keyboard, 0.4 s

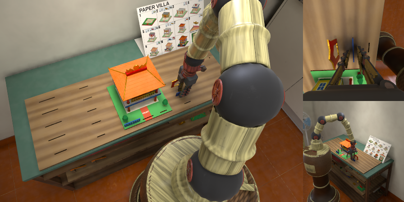R 218 935 565, 0 100 -1, 42 -1 -91, 26. Base. Camera 984, 5 88 47, 100 -6 0

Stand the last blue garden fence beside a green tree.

> a1 f6
